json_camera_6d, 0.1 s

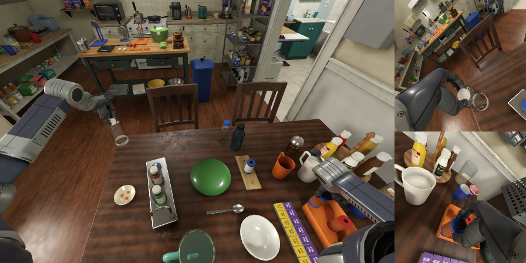R 514 258 617, 0 70 71, 100 2 -2, 34, tips 15 22 124, 24 71 125, 6 70 125, -10 43 56, -22 41 51. L -380 -51 671, 0 70 71, 12 71 -70, 24, tips 16 -26 124, 25 -65 126, 7 -65 125, -10 -43 56, -22 -42 51. Base. Camera 777, 0 -70 -71
{"right": {"position": [0.514, 0.258, 0.617], "rotation": [0.028, -0.711, 0.703, 1.000, 0.022, -0.018], "gripper": 0.034, "thumb": [0.015, 0.022, 0.124], "index": [0.024, 0.071, 0.125], "middle": [0.006, 0.070, 0.125], "ring": [-0.010, 0.043, 0.056], "little": [-0.022, 0.041, 0.051]}, "left": {"position": [-0.380, -0.051, 0.671], "rotation": [0.993, -0.085, 0.083, 0.119, 0.708, -0.696], "gripper": 0.024, "thumb": [0.016, -0.026, 0.124], "index": [0.025, -0.065, 0.126], "middle": [0.007, -0.065, 0.125], "ring": [-0.010, -0.043, 0.056], "little": [-0.022, -0.042, 0.051]}, "base": [0.000, 0.000, 0.000]}

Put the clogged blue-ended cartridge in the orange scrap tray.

{"right": {"position": [0.567, 0.272, 0.610], "rotation": [0.209, -0.695, 0.688, 0.978, 0.147, -0.149], "gripper": 0.019, "thumb": [0.019, 0.065, 0.106], "index": [0.021, 0.047, 0.117], "middle": [0.006, 0.049, 0.117], "ring": [-0.010, 0.042, 0.056], "little": [-0.021, 0.041, 0.052]}, "left": {"position": [-0.380, -0.051, 0.670], "rotation": [0.993, -0.086, 0.082, 0.119, 0.708, -0.696], "gripper": 0.008, "thumb": [0.021, -0.067, 0.105], "index": [0.021, -0.042, 0.117], "middle": [0.005, -0.044, 0.115], "ring": [-0.010, -0.043, 0.056], "little": [-0.022, -0.042, 0.051]}, "base": [0.000, 0.000, 0.000]}
